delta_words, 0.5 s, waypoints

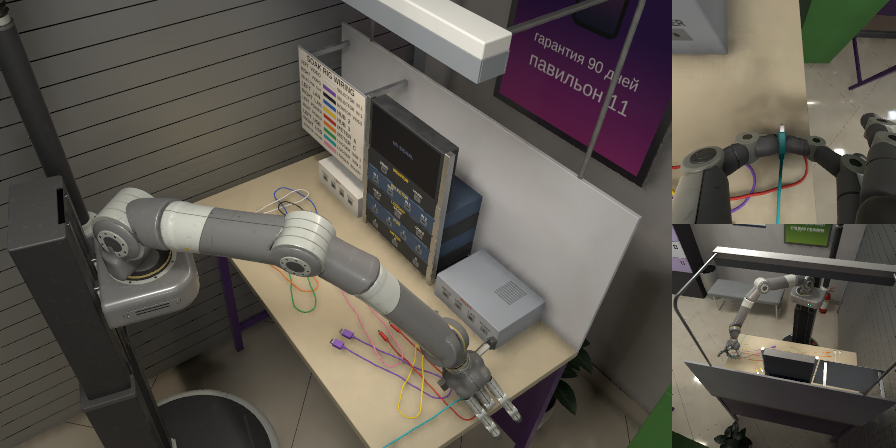R 341 1307 788, 42 90 12, 46 -10 -88, 5, tips 0 -18 157, 30 105 171, 0 11 159, -30 107 171. Camera 1338, 0 69 73, 100 0 0

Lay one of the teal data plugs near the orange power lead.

R left 18 up 96 near 10 tipaway 8 tipright 13 close 5t500506498i500491505m500490494r500502499
